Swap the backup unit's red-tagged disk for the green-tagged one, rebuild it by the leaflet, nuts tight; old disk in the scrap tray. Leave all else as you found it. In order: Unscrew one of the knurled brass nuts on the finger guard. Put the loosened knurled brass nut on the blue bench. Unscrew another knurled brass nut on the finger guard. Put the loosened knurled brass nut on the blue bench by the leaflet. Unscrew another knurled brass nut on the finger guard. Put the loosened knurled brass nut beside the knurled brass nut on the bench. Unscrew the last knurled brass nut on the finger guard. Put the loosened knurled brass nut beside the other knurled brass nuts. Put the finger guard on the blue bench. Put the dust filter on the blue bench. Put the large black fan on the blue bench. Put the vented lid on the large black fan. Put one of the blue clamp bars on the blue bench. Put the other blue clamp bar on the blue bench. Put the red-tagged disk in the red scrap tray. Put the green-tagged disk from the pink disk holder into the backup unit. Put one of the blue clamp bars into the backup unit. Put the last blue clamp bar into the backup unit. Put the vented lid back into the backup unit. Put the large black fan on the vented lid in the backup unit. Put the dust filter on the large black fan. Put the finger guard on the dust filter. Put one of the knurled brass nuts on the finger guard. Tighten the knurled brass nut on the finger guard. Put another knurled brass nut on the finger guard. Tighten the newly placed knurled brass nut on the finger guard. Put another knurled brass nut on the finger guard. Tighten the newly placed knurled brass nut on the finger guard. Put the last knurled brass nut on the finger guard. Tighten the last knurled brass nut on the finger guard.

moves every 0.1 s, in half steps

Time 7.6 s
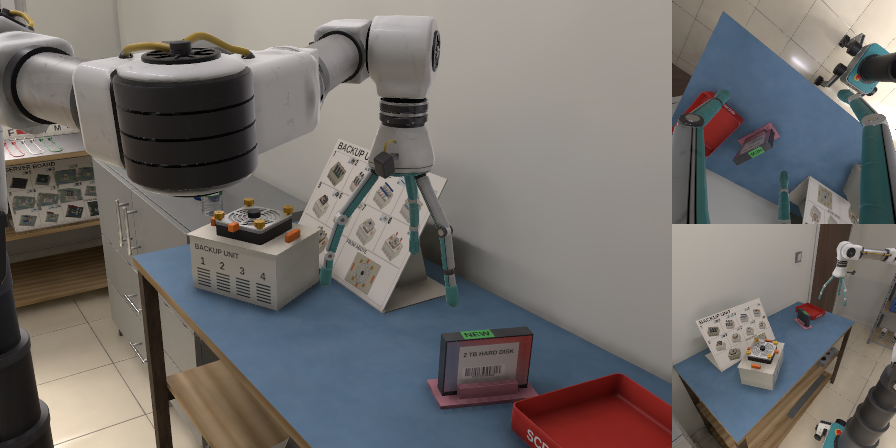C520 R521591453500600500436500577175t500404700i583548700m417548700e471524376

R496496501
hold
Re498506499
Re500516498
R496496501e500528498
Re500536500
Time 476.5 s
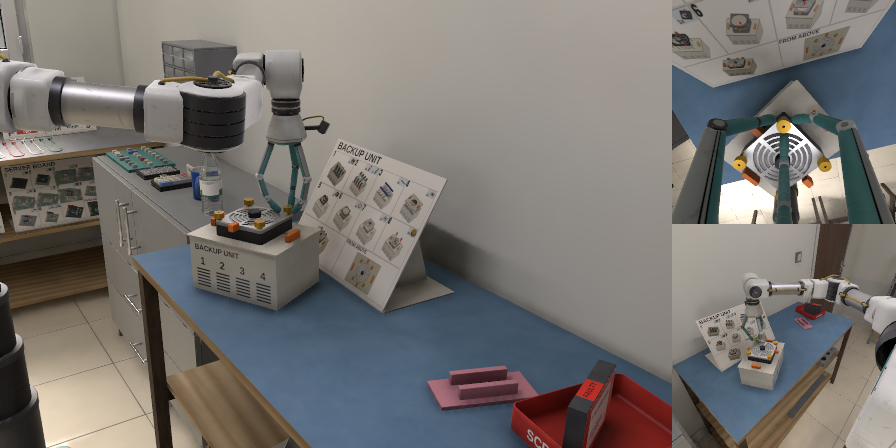C520 R475615591500600500478500402029t500479700i518510699m482511699e452547502

hold
hold
hold
Rt500505500i496498500m504497500
R496496501500502500500
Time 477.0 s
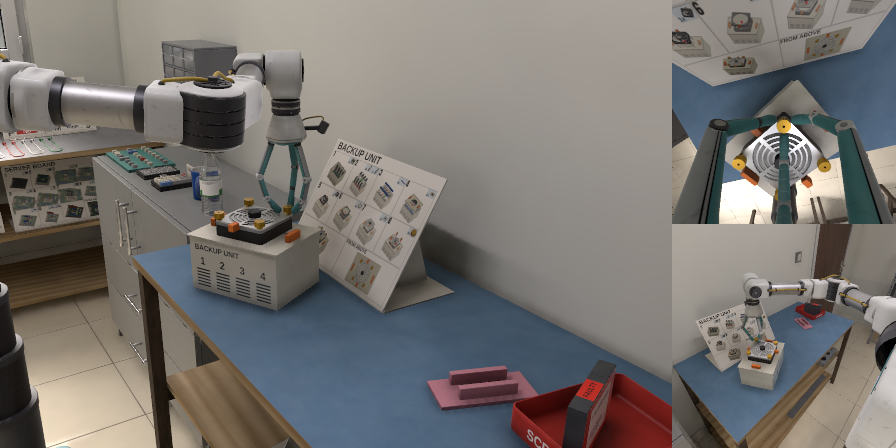C520 R475615591500600500479500402023t500482700i515509699m484509699e452547502

Rt500505500i496498500m504498500
R496496501500510500500t500503499i497498499m503498499
R498498500500552500500t500507497i491495497m508496497
R498498500500598500500i492495497
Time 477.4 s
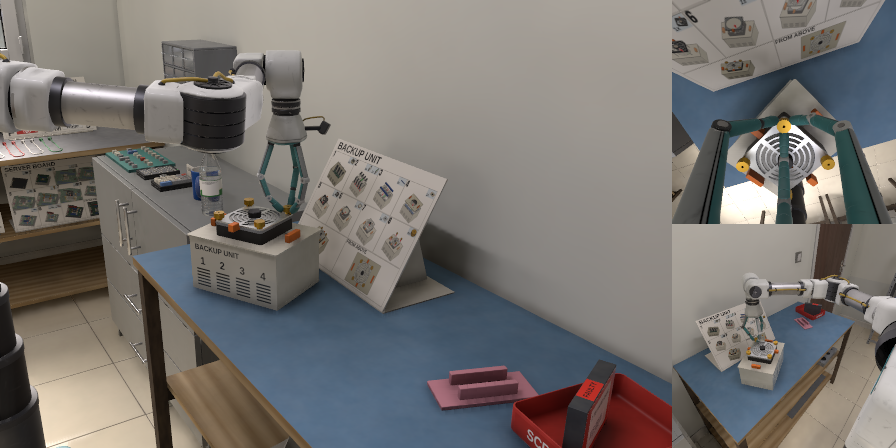C520 R475615591499600500465500406017t500485699i514507699m488508699e452547503

R496498501500636500500t500507497i490495496m508495497
R496496499500652500500t500508497i488494495m509493496e500506498
R496496499500658500500t500509498i486494495m511492496
R496496501500660500500t500511497i484493494m512491495
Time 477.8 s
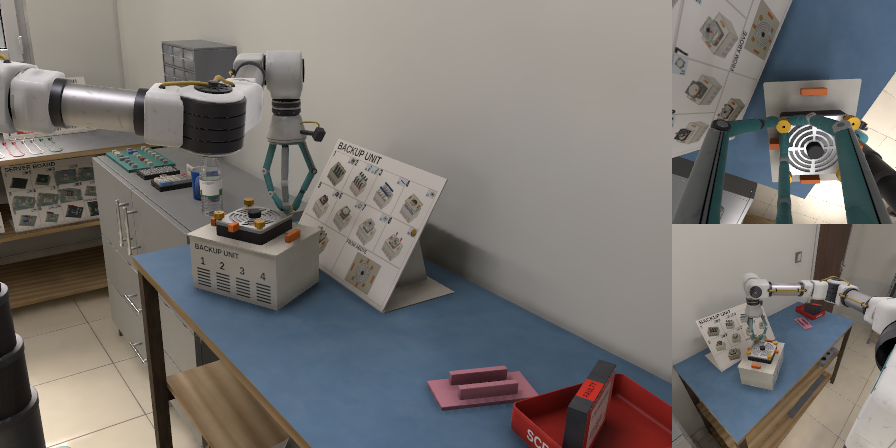C520 R475615591499600500407499463016t500485699i513507699m488507698e452549502

R496496501500660500500t500513496i483493494m514490494
R496496501500660500500i482492493m516490493e499510502
R496496501500660500500
R496496501500660500500
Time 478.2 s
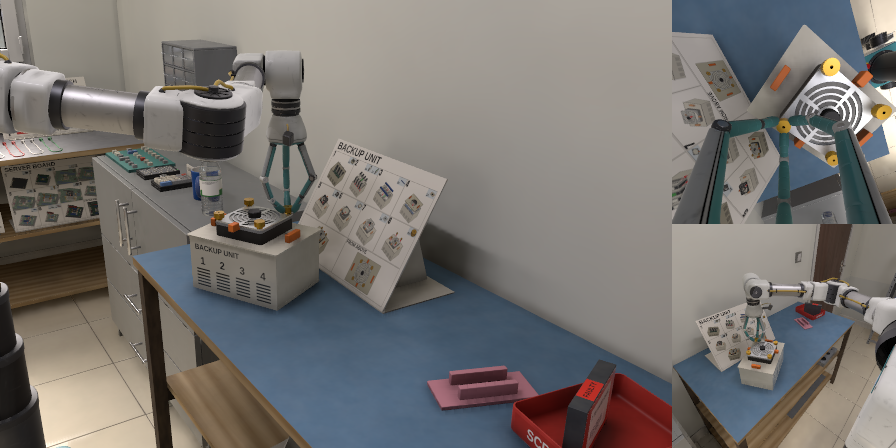C520 R475615591500600501413500550016t500485699i513507699m488507698e452551502

R496496501500658500500e500506500
R498496500500658500500
R498496500500658500500
R498496499500660500500
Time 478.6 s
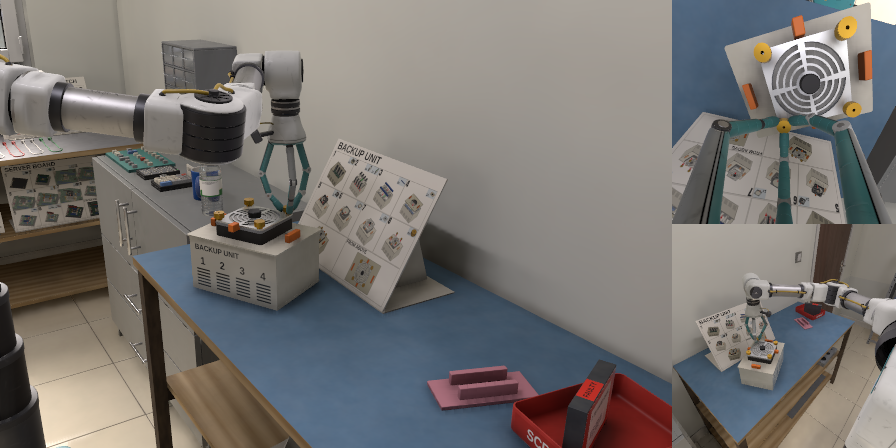C520 R475615591500600500484500599016t500486698i513507699m488507698e452552502

R496496501500660500500
R496496501500660500500e499508502
R496496501500660502500i482493493m516489493
R496496499500660500500
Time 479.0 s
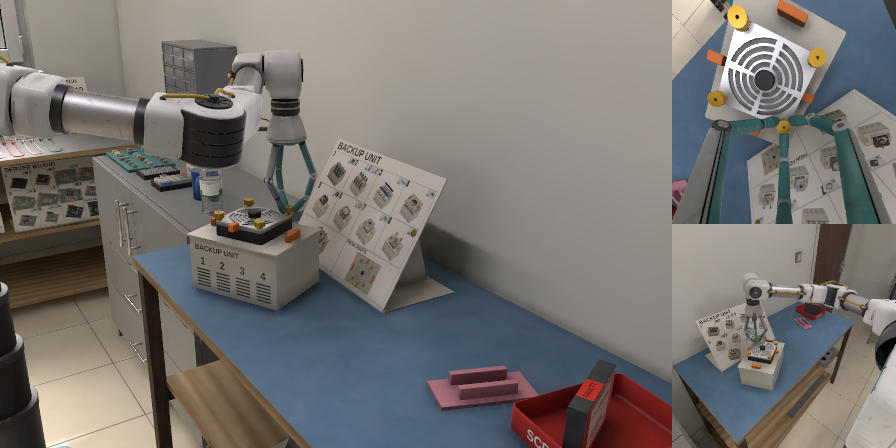C520 R475615591500600500567500574016t500486698i512507699m488507698e451554503

R496496499500660500500
R496496499500660500500
R496496499500660500500e498510499
R496496499500660500500
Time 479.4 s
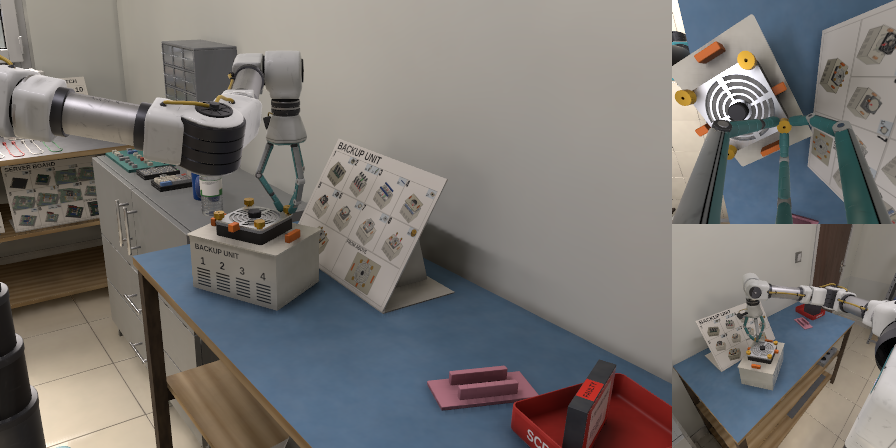C520 R475615591500600500600500493016t500486698i513507699m488508698e451557504

R496496499500658500500
R496496499500658500500i481493493m516488493
R496496499500660500500
R496496499500652500500e497516503
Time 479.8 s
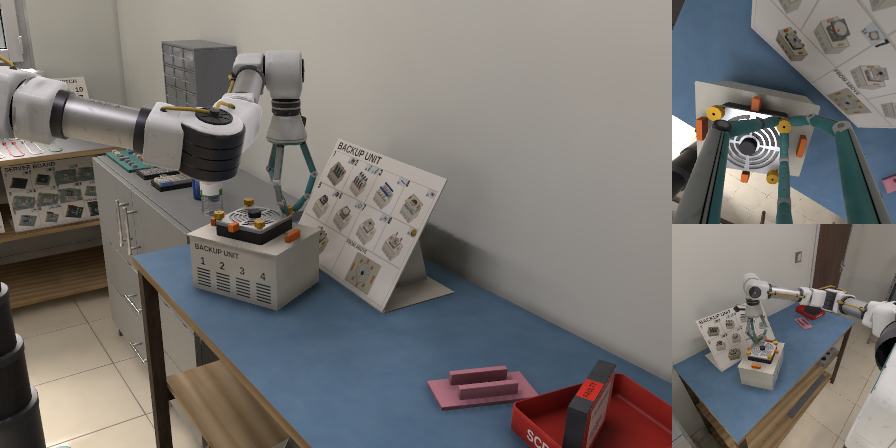C520 R475615591500600500566500425016t500486698i513507699m488507698e450559504

R496496499500610500500
R496496499500562500500
hold
hold
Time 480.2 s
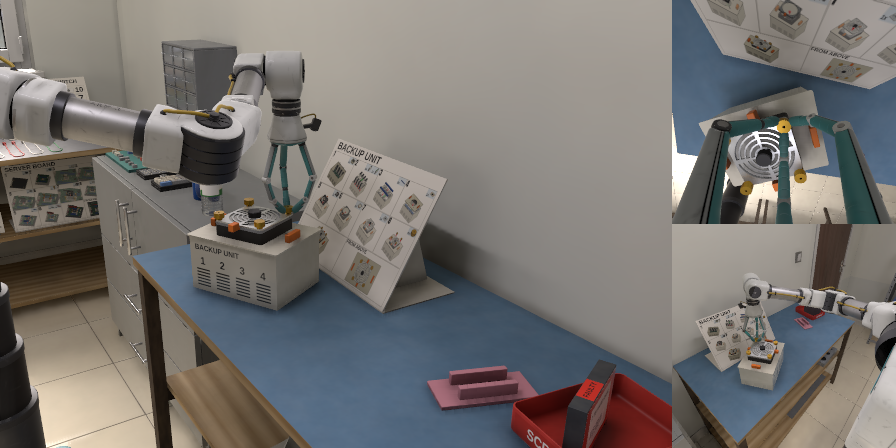C520 R475615591500600500523500403016t500486699i512508699m488507698e450560504

hold
hold
Rt500506498i490496497m508495497
R496496501500490498500t500501500i500500501m500500501
R496496501500448498500t500499500i501501500m499500500
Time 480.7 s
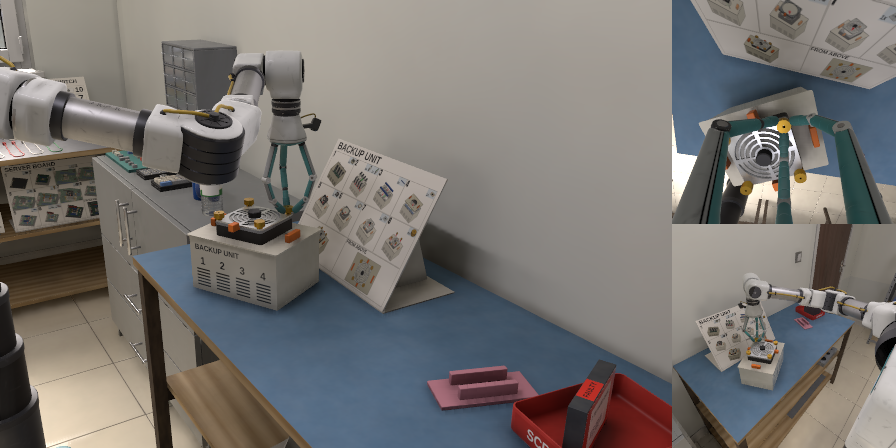C520 R475615591500600500524500403018t500485699i513508699m487507699e450560504

R496496501500400498500t500499500m499501500
R496496501500362500500t500498499i501501499m499501499
R496496501500346500500t500498500i502501500m498501500e505480495
R496498501500342500500m499501500
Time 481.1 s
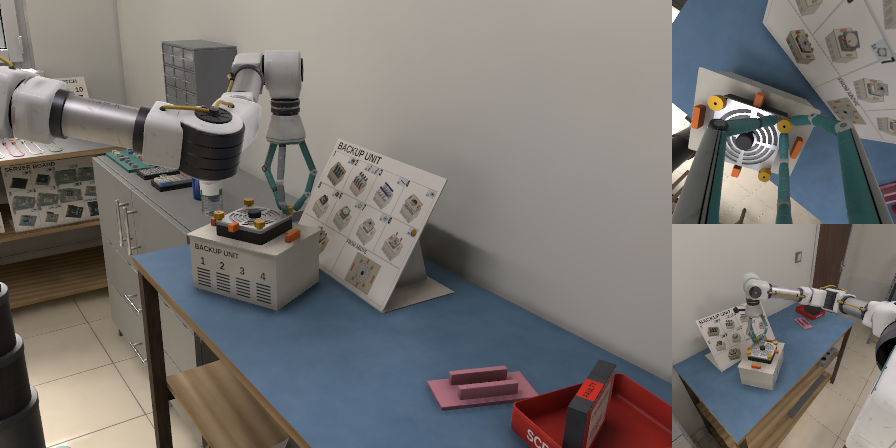C520 R475615591500600500584500445023t500482699i515510699m485508699e450559504

R498498500500342500500m499501500
R498498500500340500500t500499500i501500500m498501500
R498498500500340500500t500499500i502500500e503484497
R496498501500340500500t500498500
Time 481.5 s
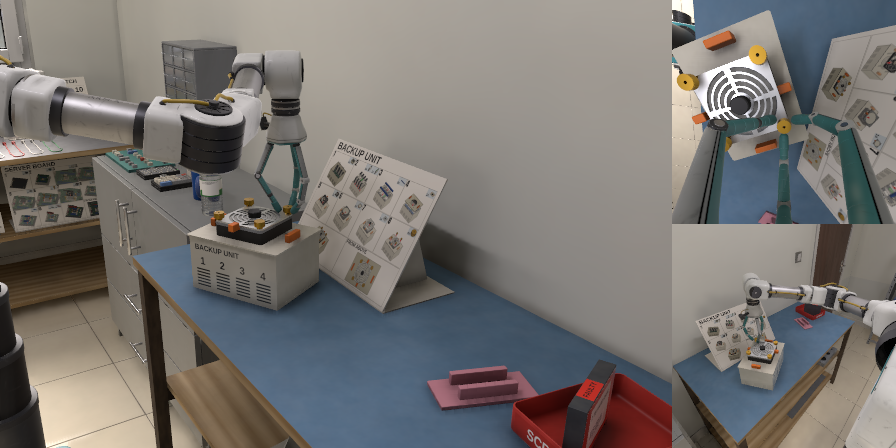C520 R475615591500600500595500531026t500480699i517510699m483510699e451556503

R496496501500340500500m499501501
R496496501500340500500
R498498500500340498500e502488500
R498498500500342498500t500500501
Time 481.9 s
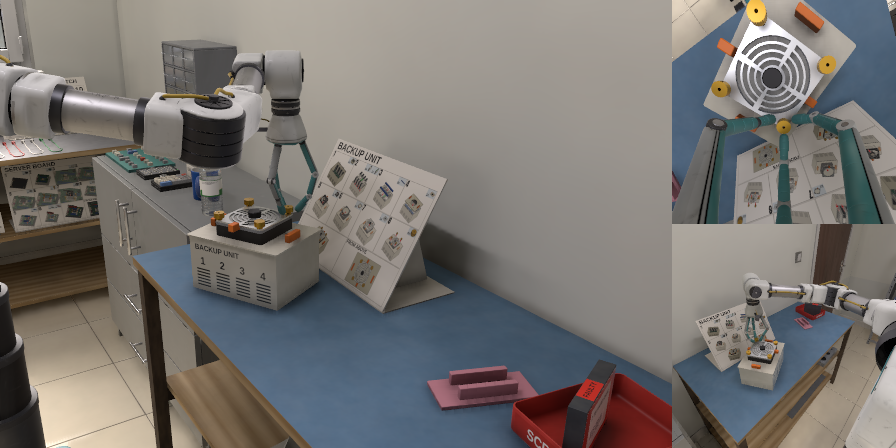C520 R475615591500600500535500594028t500479699i517510699m482510700e451554503

R498496500500342498500
R496496501500340500500e502488500
R496498501500340500500
R496498501500340500500
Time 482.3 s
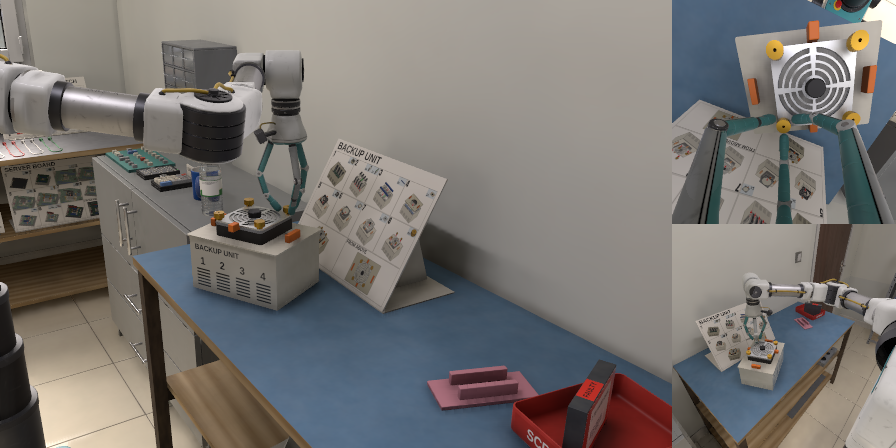C520 R475615591500600500449499586028t500479700i517510699m482510700e452552503

R496498501500340500500e501488498
R496496501500340498500
R498496500500340498500
R498498500500340498500
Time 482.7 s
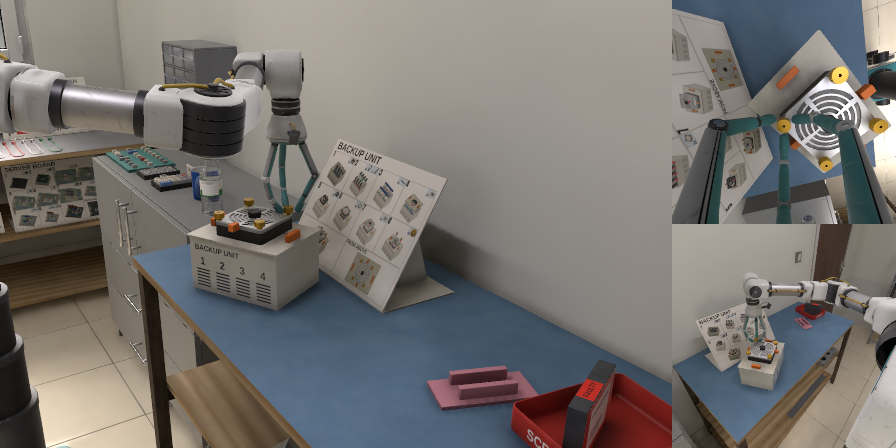C520 R475615591500600500401500514028t500479700i517510699m482510700e452550503

R496498501500340500500e501488498
R496498501500342500500
R496496501500342500500
R498496500500340500500
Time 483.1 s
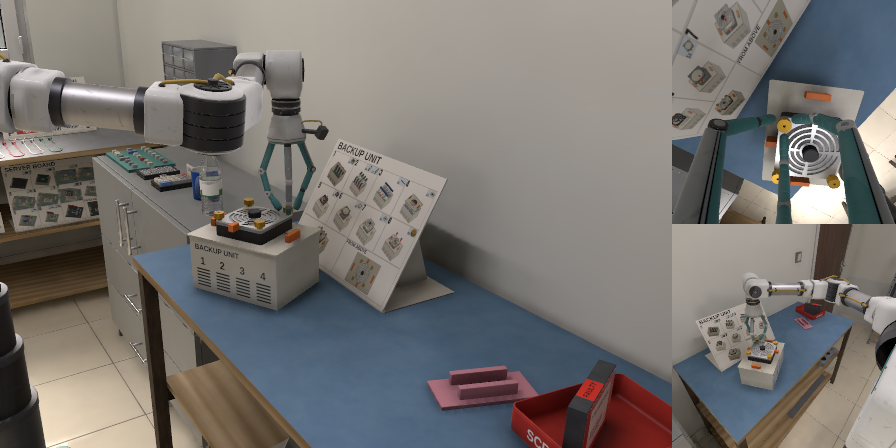C520 R475615591500600500427500431028t500479700i517510699m482510700e452548503

R498498500500348500500
R496498501500390500500
R496498501500438498500
hold
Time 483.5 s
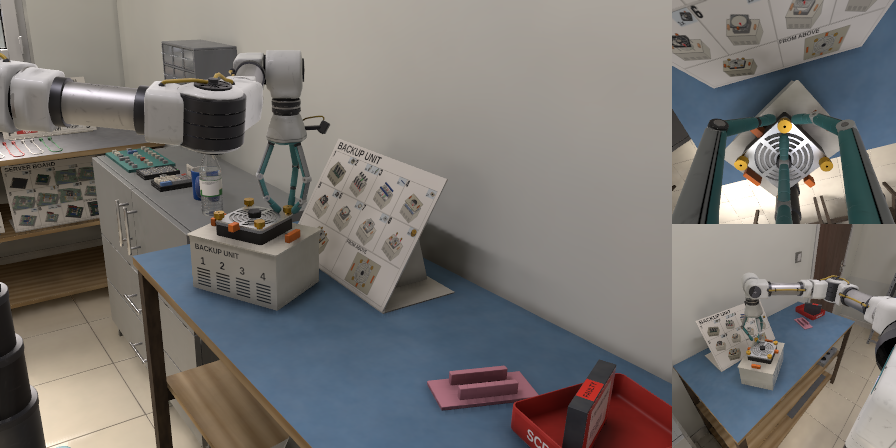C520 R475615591500600500478500403028t500479700i517510699m482510700e452548503

hold
hold
hold
R498498500500502500500t500506500i496498501m505497500
hold
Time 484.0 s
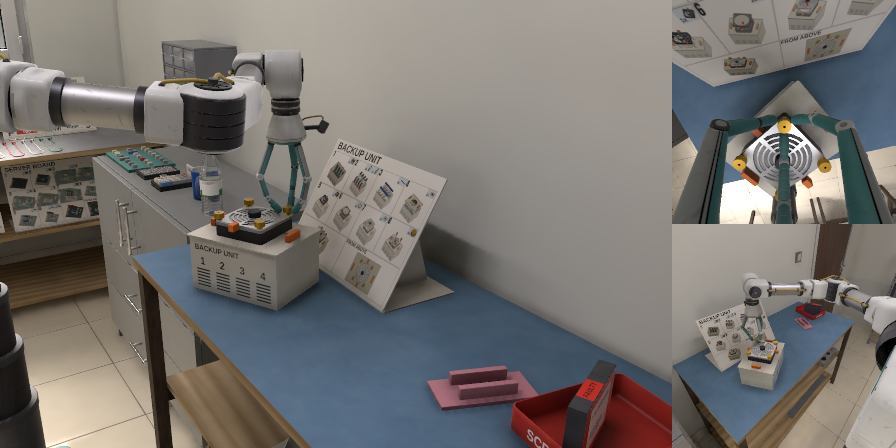C520 R475615591500600500479500402022t500483700i515509700m485509700e452548503

Ri496498500
R496498501500510500500t500505498i494497498m506497498
R496498501500548500500t500501499i498499499m502499499e499498496
R496498499500590500500t500501500m502499500
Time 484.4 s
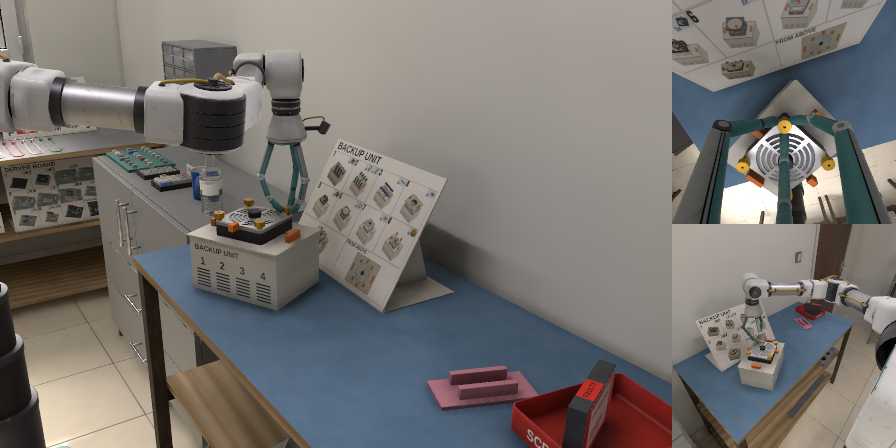C520 R475615591500600500472500404018t500485699i514508700m487508700e452548503

R496496499500624500500i498499500m502498500
R496498499500638500500t500504499i494498498m505496498
R496498501500644500500t500509497i488495496m510493496e500506498
R496498501500646500500i487496496
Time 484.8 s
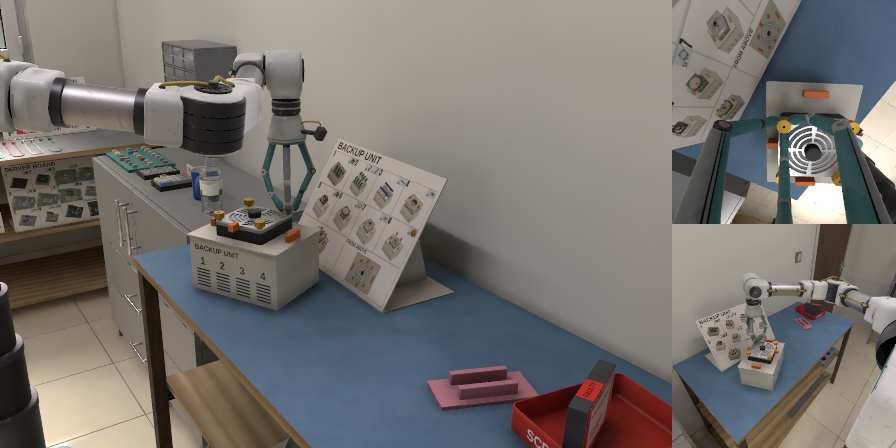C520 R475615591500600500410500455017t500485699i514506699m488508699e452549503

R496496501500646500500t500507498i490497497m508495497
R496496501500646500500t500506498i491498497m507495497
R496496501500646500500m506495497e500506498
R496498501500646500500t500505498i492499498
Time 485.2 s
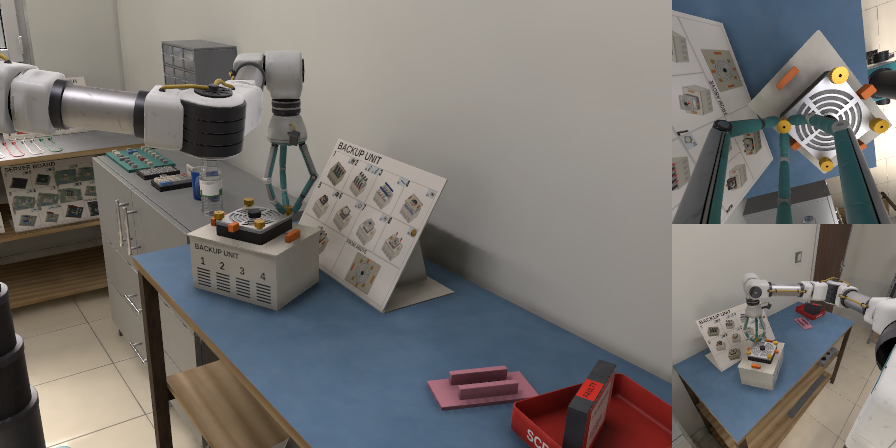C520 R475615591500600500406500535017t500485699i514506699m487508699e452550503

R496496501500646500500t500506498i491498498
R496496501500644500500t500508497i489497496m510494496
R497496503500644500500t500511496i485495495m513492495
R497496503500646500500e498508500
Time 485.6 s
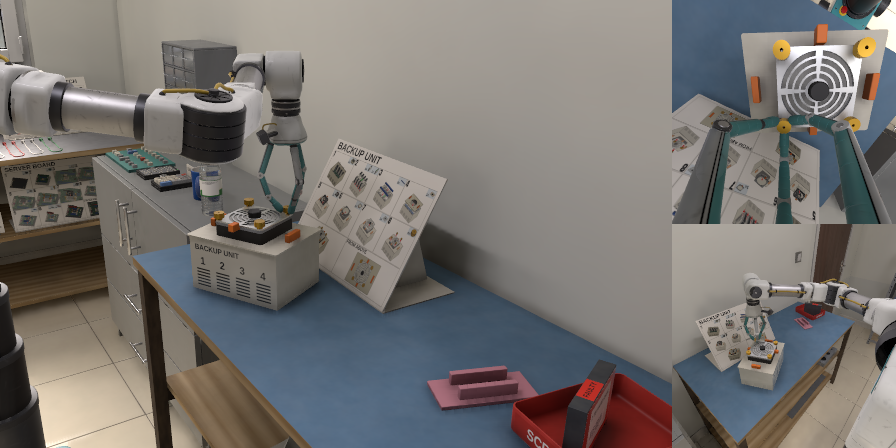C520 R475615591500600500461500592016t500486699i513506699m488508699e452552503

R497496503500646500500t500512496i484494494m515490494
R497496503500646500500i483494494m516490494
R496498501500646500500
R496496501500646500500m515490494e499512502
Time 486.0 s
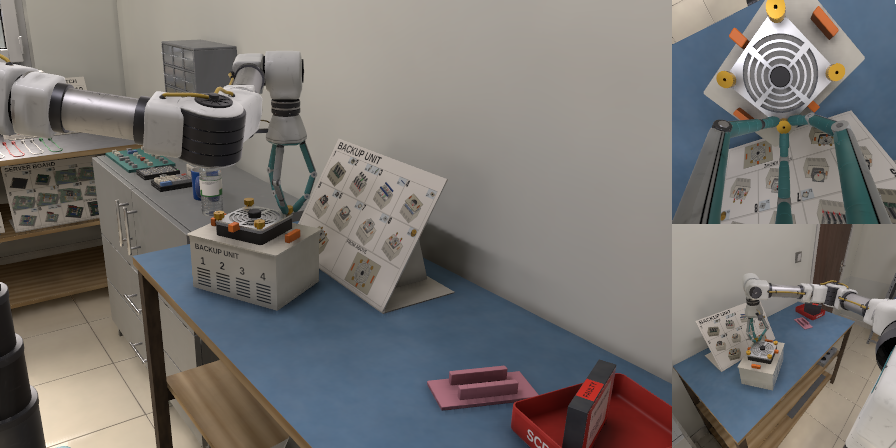C520 R475615591500600500541500591016t500486699i513506699m488508699e451553503

R496496501500646500500
R498496500500642500500i485494494
R498498500500628500500
R498496500500610500500t500511497i485495495m514490495e500504498
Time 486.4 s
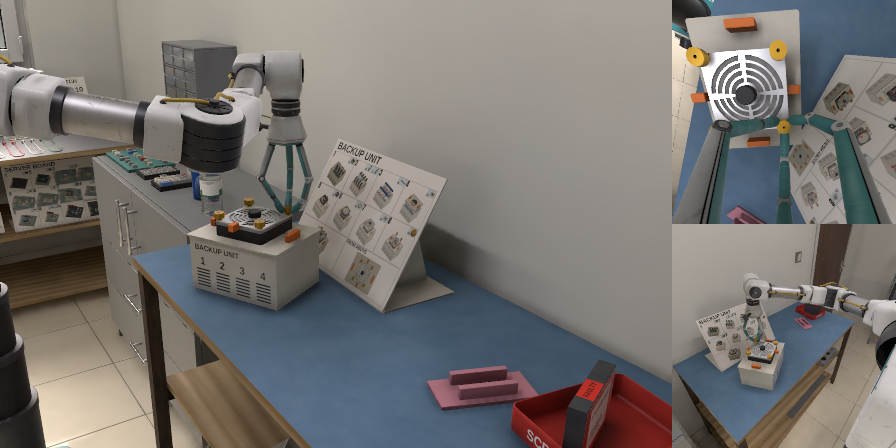C520 R475615591500600500593500537016t500486699i513505699m488508699e451555504

R496496501500596500500
R496496501500590500500i484497494m513489494
R496498501500590500500t500509497i484498495m511489495
R498498500500588498500t500507498i486500496m508489496
